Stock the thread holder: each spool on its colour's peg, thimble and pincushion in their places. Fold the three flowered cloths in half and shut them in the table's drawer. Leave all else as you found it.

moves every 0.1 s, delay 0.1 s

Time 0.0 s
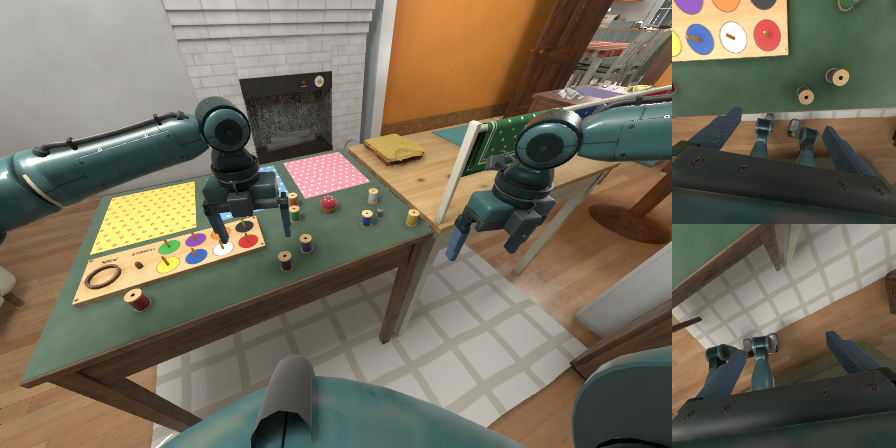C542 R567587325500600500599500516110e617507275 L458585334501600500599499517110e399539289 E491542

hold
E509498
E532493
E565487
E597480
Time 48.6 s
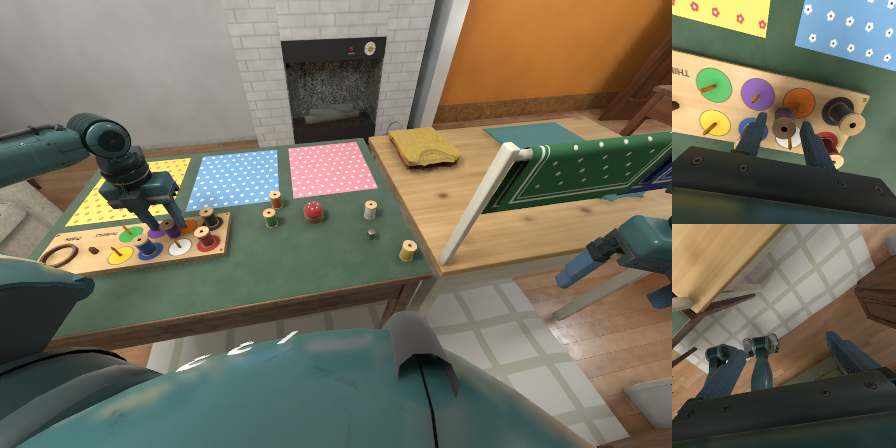C548 R600585292500600500597500475110e626505226 L402603340500600500598500519046e371538273 E515548

L500511500
L500509499
L500505500
L499502500
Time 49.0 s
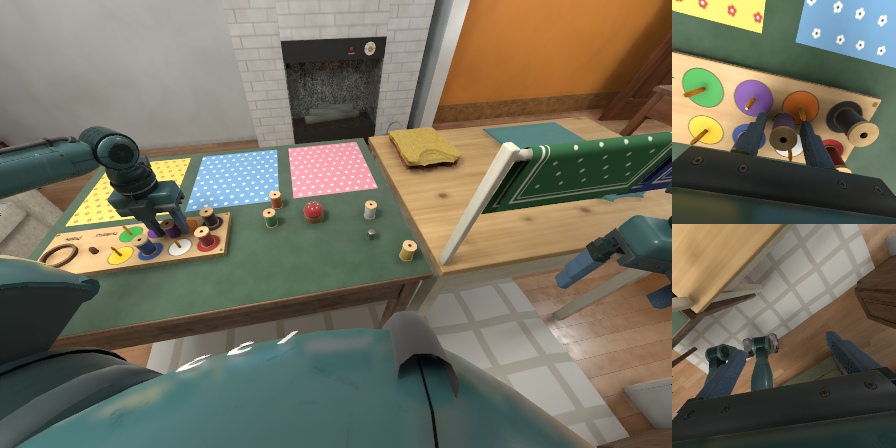C548 R600585292500600500597500475110e626505226 L402609340500600500598500519046e371539273 E515548

hold
L500500500
L500500500500500500494
hold
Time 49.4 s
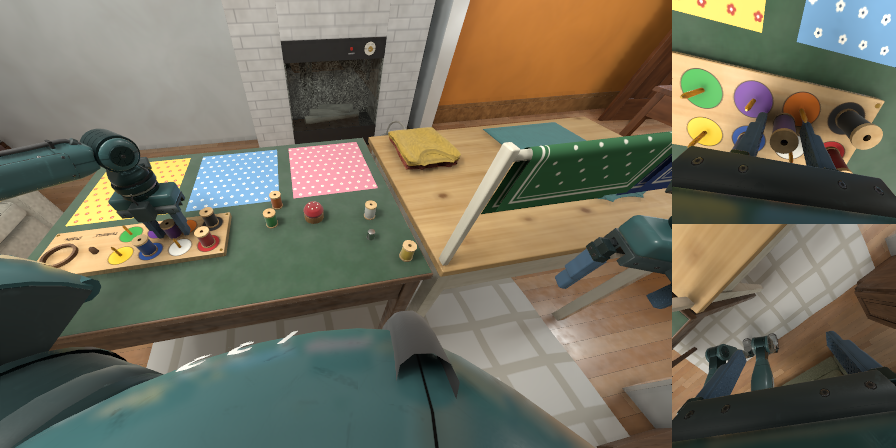C548 R600585292500600500597500475110e626505226 L402610340500600500598500519046e371539273 E515548

hold
L500500500500500500494
hold
L500500500500500500494
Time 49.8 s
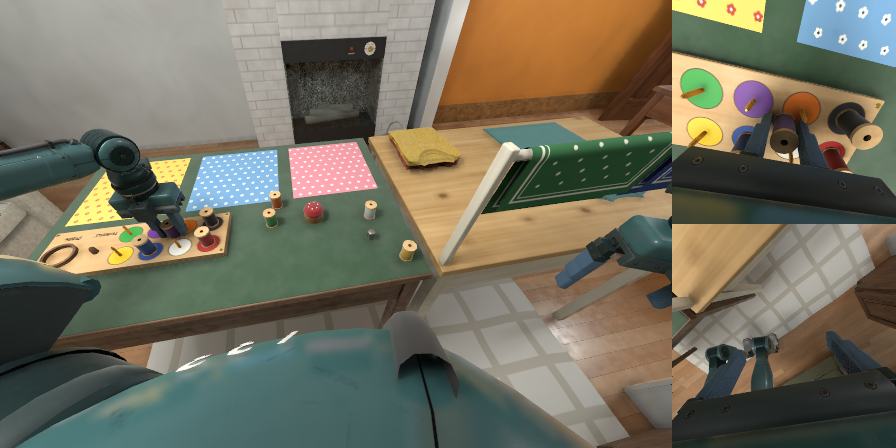C548 R600585292500600500597500475110e626505226 L402610340500600500598500519034e371539273 E515548

hold
L500500500500500500494
hold
hold
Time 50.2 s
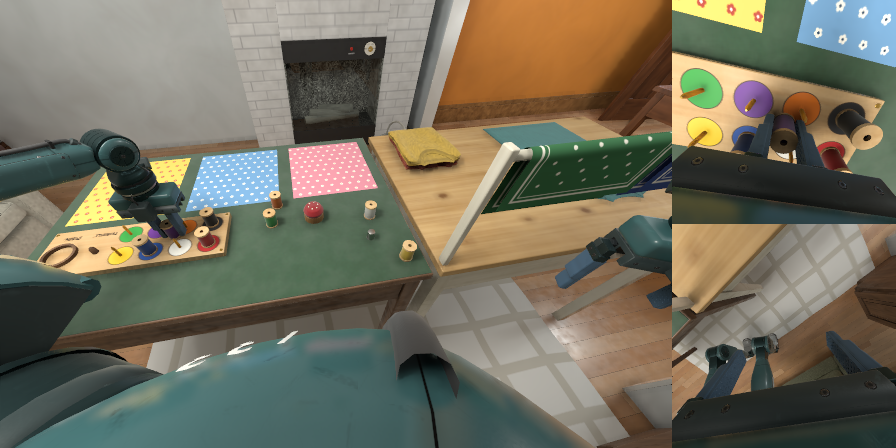C548 R600585292500600500597500475110e626505226 L402610340500600500598500519028e371539273 E515548

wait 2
L500498500
L500495500
L500491500
L500487500
L500484501
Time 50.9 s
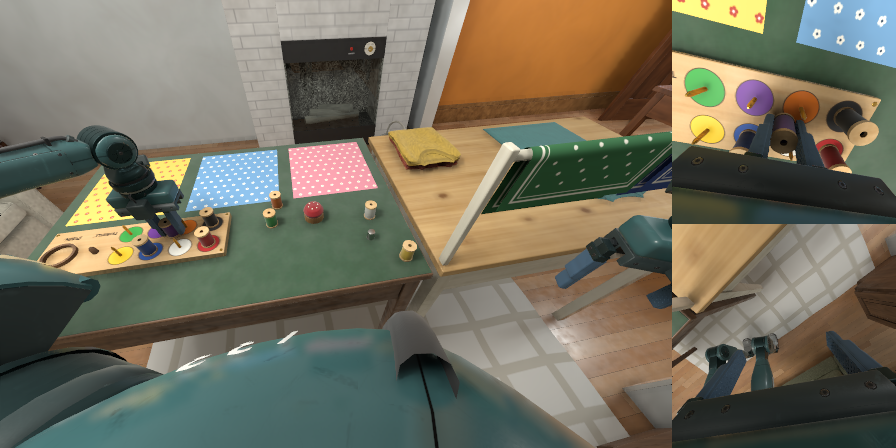C548 R600585292500600500597500475110e626505226 L402608340500600500598500519028e371539273 E515548

L500483500
L498485501
L495487502
L491491503
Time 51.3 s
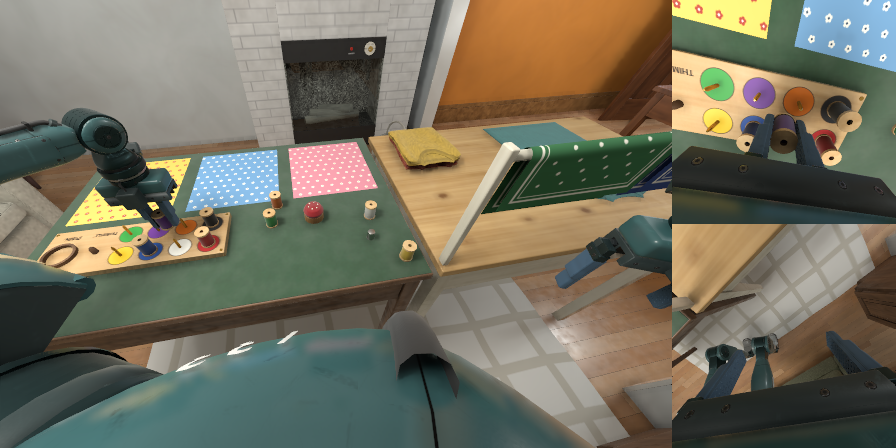C548 R600585292500600500597500475110e626505226 L401601340500600500598500519028e371538272 E515548

L487495503
L484498504
L483500505
L485502504
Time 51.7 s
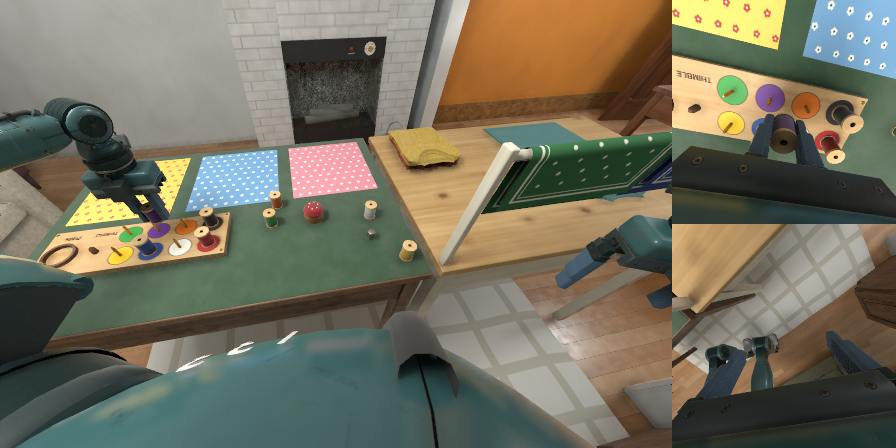C548 R600585292500600500597500475110e626505226 L396598341500600500598500519028e370537271 E515548

L487503503
L491504502
L495505502
L498505501
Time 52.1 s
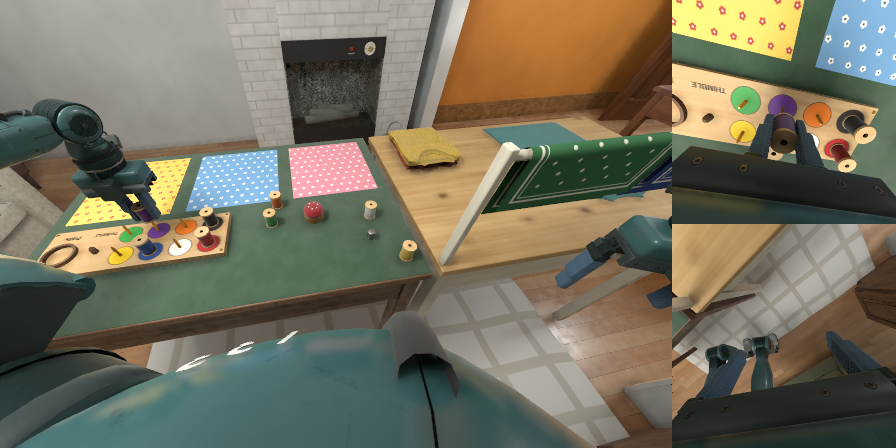C548 R600585292500600500597500475110e626505226 L390599343500600500598500519028e370537271 E515548

L500503500
hold
hold
L500500500
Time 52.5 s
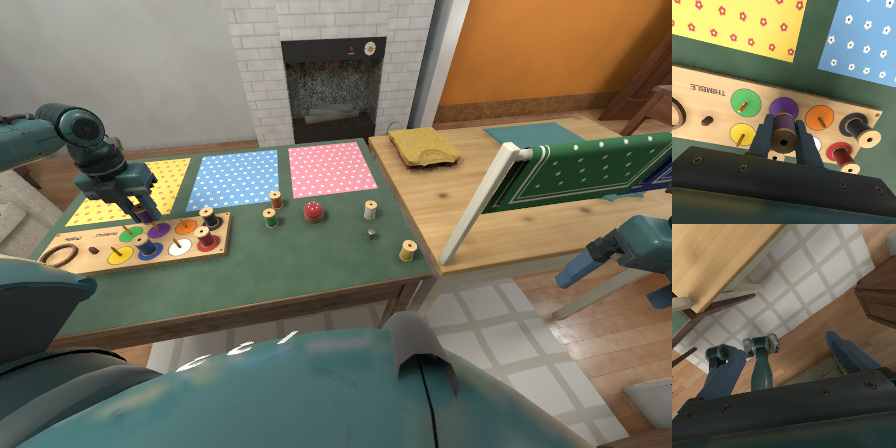C548 R600585292500600500597500475110e626505226 L390600343500600500598500519028e370537271 E515548

L500501500
hold
L500502500
L500503500
L500504501
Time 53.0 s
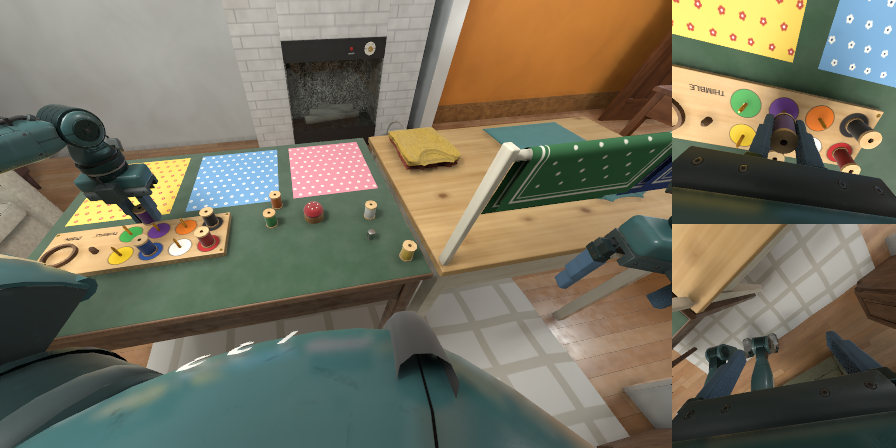C548 R600585292500600500597500475110e626505226 L390601343500600500598500519028e370538271 E515548

L500504501
L500505500
L500505500
L500505500
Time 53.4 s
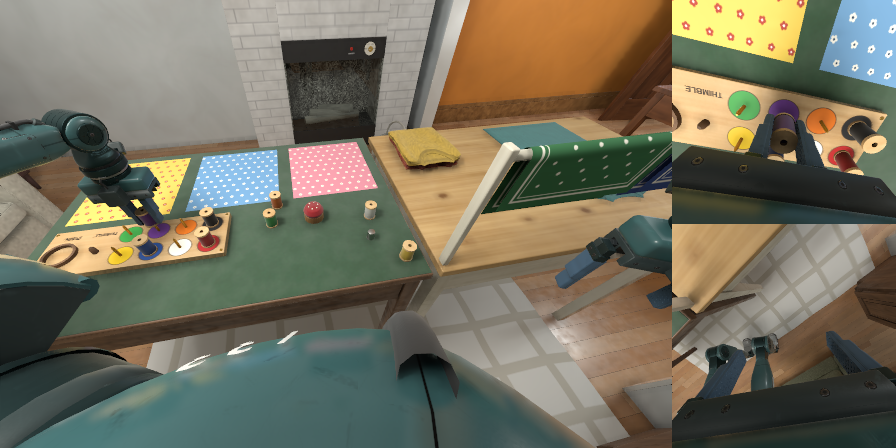C548 R600585292500600500597500475110e626505226 L390603343500600500598500519028e370538272 E515548

L500506500
L500506500
L500505500
L500505500
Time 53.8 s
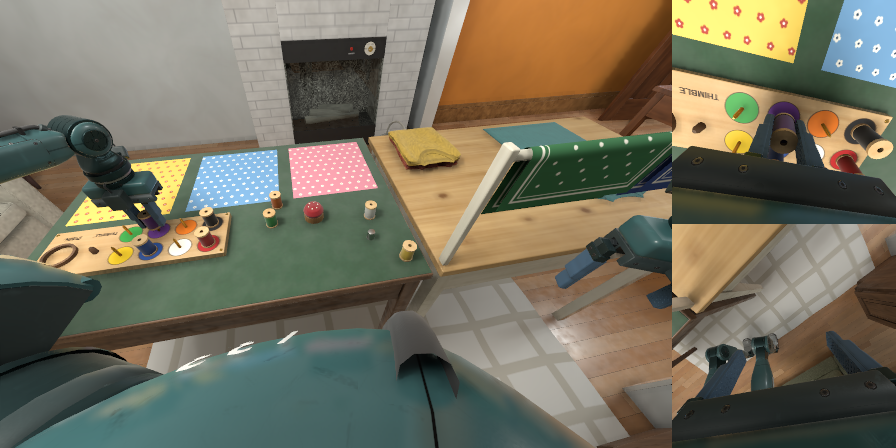C548 R600585292500600500597500475110e626505226 L390605343500600500598500519028e371538272 E515548

L500506500
L500506500
L500505500
L500505500
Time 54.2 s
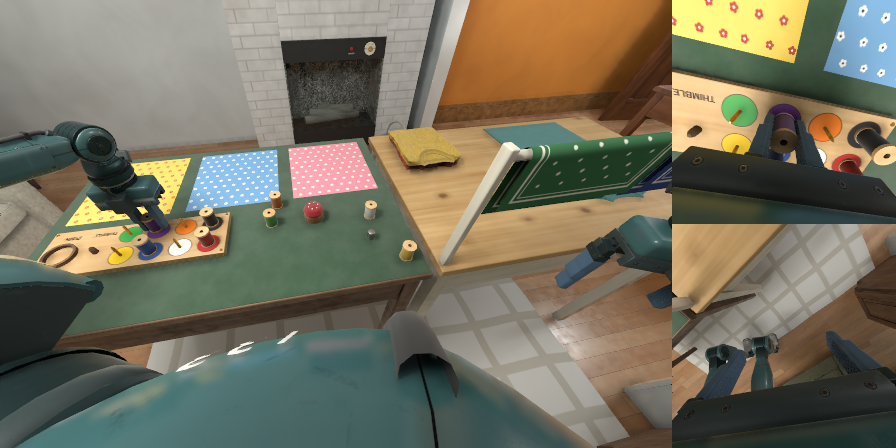C548 R600585292500600500597500475110e626505226 L390608343500600500598500519028e371538272 E515548

L500504500
L500503500
hold
hold
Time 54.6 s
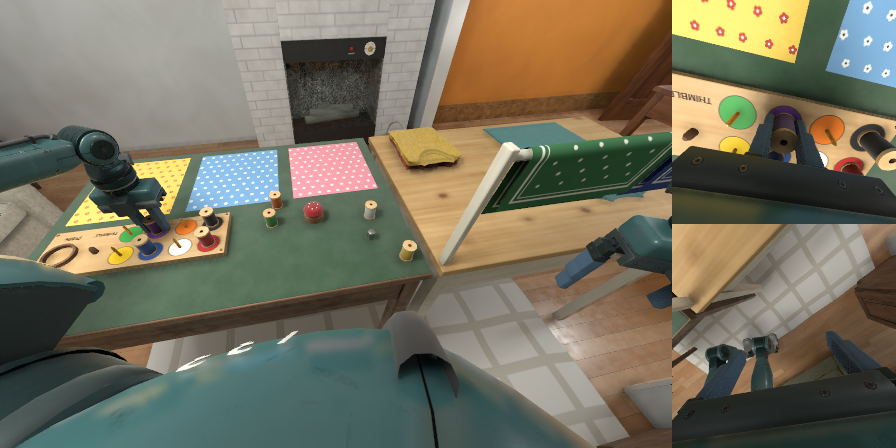C548 R600585292500600500597500475110e626505226 L390610343500600500598500519028e371539273 E515548

L500500500500500500522
hold
hold
hold
hold
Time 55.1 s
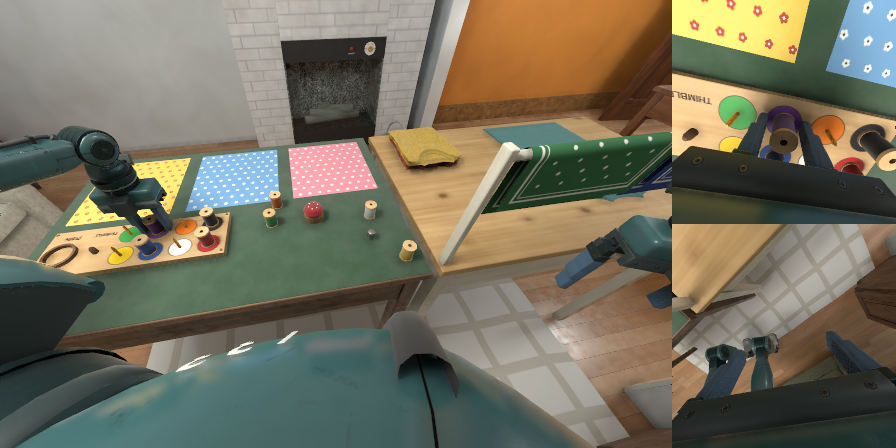C548 R600585292500600500597500475110e626505226 L390610343500600500598500519048e371539273 E515548

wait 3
L500497500
L500492500500500500504
L501484500
L503478500
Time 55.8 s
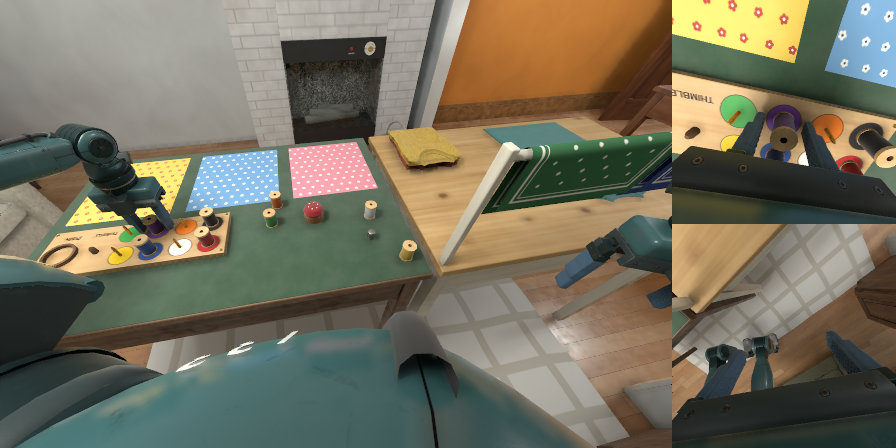C548 R600585292500600500597500475110e626505226 L390608343500600500598500519054e371538272 E515548

L509475501
L517476503
L528480504
L537487505500500500503
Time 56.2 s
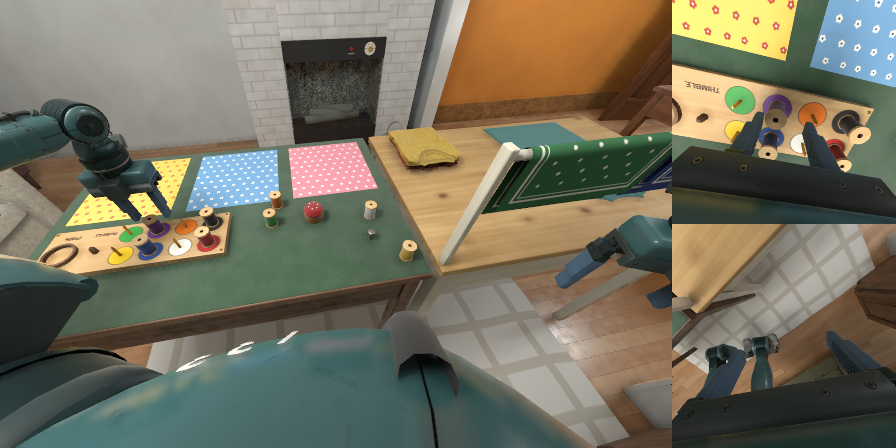C548 R600585292500600500597500475110e626505226 L393599344500600500598500519054e371538273 E515548

L543493506
L546498506
L548499507e513504528
L547500507
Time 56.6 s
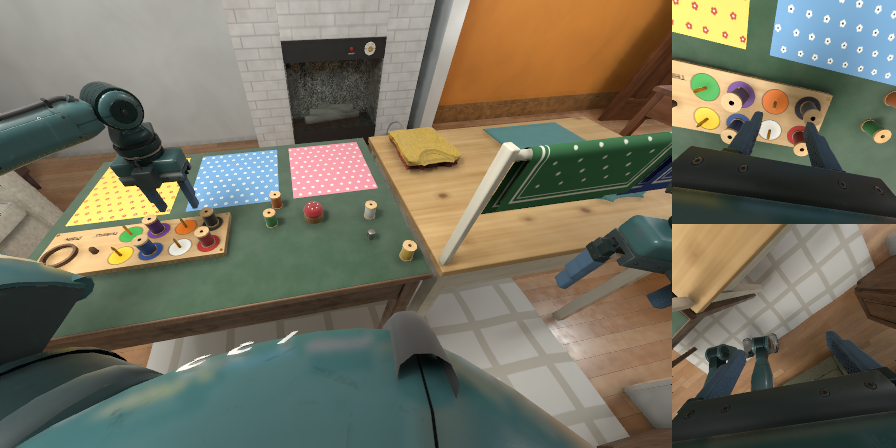C548 R600585292500600500597500475110e626505226 L412594346500600500598500519057e374541282 E515548

L547500507
L548501506500500500500
L547501506
L545503506500500500497
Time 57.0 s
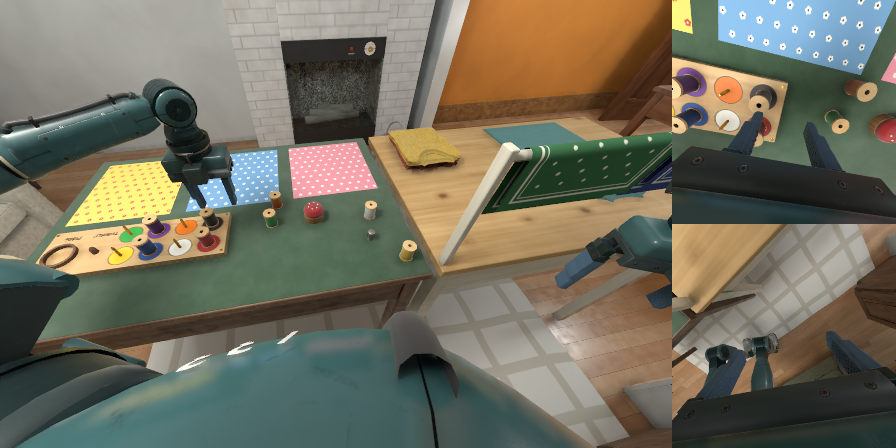C548 R600585292500600500597500475110e626505226 L433594350500600500598500519057e382543295 E515548

L541509506
L536515505
L526520503
L516523502501500500496
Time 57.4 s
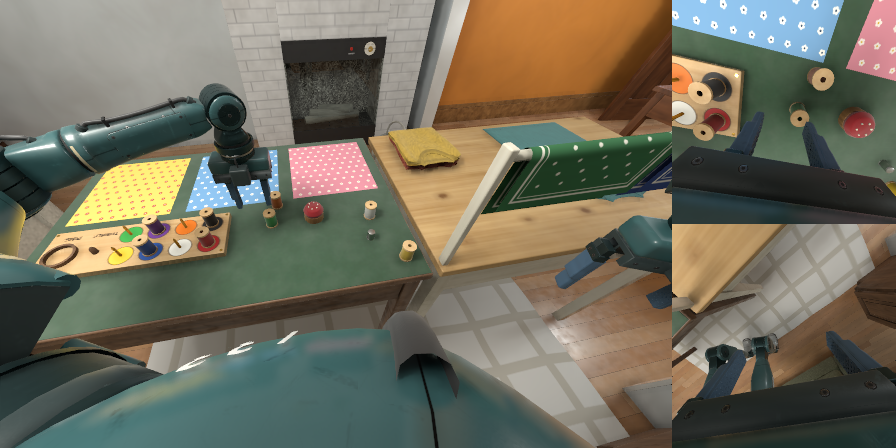C548 R600585292500600500597500475110e626505226 L451598352500600500598500519054e393547306 E515548

L508523501
L503522500e502504501
L500520500
L500516500
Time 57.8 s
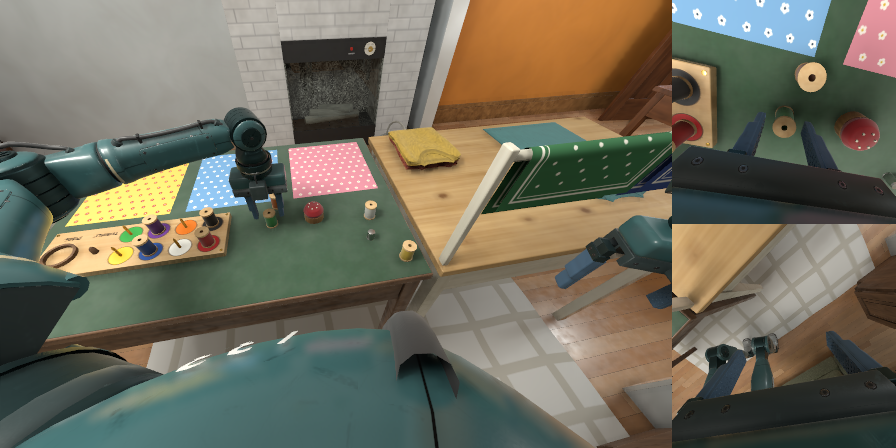C548 R600585292500600500597500475110e626505226 L456608353499600500598500519050e396550308 E515548

L500511500
L500507500
hold
L500501500
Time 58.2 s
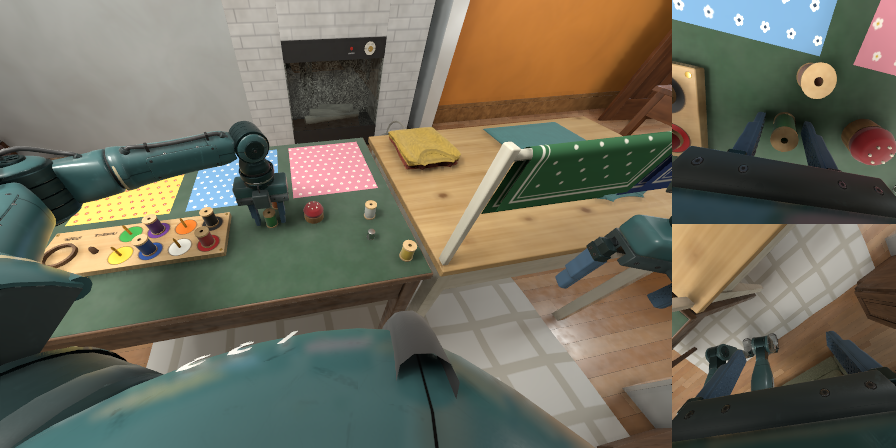C548 R600585292500600500597500475110e626505226 L456613353500600500598500519050e397552308 E515548

L500500500500500500494
hold
L500500500500500500494
hold
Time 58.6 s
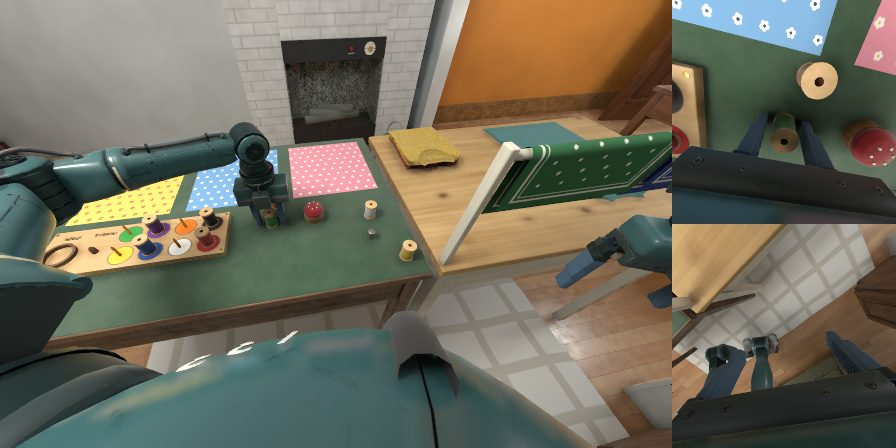C548 R600585292500600500597500475110e626505226 L456613353500600500598500519044e397552308 E515548

L500500500500500500494
hold
L500500500500500500494
hold
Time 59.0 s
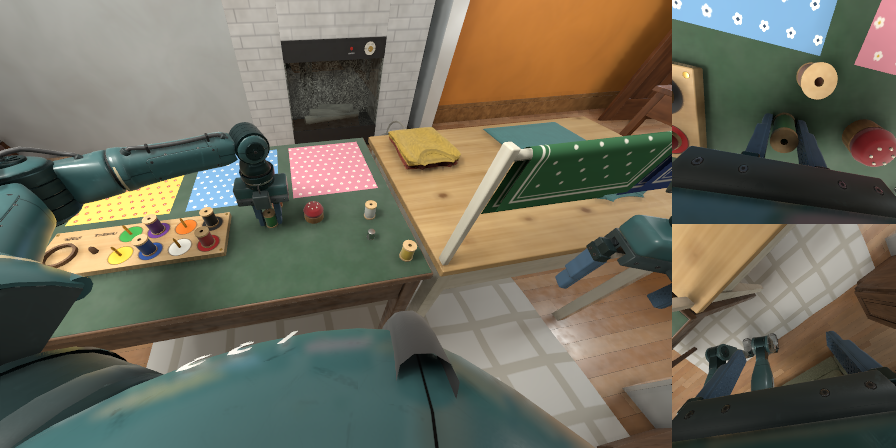C548 R600585292500600500597500475110e626505226 L456613353500600501598500519032e397552308 E515548

L500500500500500500494
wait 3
L500497500
L500492500
L500486500
